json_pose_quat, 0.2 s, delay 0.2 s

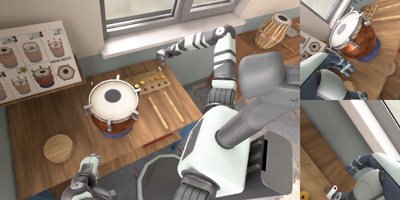R 456 -551 155, 0 1 -100, 86 -52 0, 47, tips 13 9 105, 20 68 106, 5 69 106, -8 33 55. L 397 241 322, -3 -1 -100, -51 86 0, 43, tips 13 -12 105, 20 -67 105, 5 -67 105, -8 -34 55. Base. Camera 246 316 1012, 13 -54 -83, -90 -42 13
{"right": {"position": [0.456, -0.551, 0.155], "rotation": [0.004, -0.871, -0.491, -0.003], "gripper": 0.047, "thumb": [0.013, 0.009, 0.105], "index": [0.020, 0.068, 0.106], "middle": [0.005, 0.069, 0.106], "ring": [-0.008, 0.033, 0.055]}, "left": {"position": [0.397, 0.241, 0.322], "rotation": [0.015, 0.262, -0.965, 0.003], "gripper": 0.043, "thumb": [0.013, -0.012, 0.105], "index": [0.020, -0.067, 0.105], "middle": [0.005, -0.067, 0.105], "ring": [-0.008, -0.034, 0.055]}, "base": [0.000, 0.000, 0.000]}

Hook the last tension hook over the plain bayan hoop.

{"right": {"position": [0.448, -0.586, 0.101], "rotation": [0.002, -0.897, -0.441, -0.002], "index": [0.020, 0.069, 0.106]}, "left": {"index": [0.020, -0.068, 0.105], "middle": [0.005, -0.068, 0.105], "ring": [-0.008, -0.033, 0.055]}}
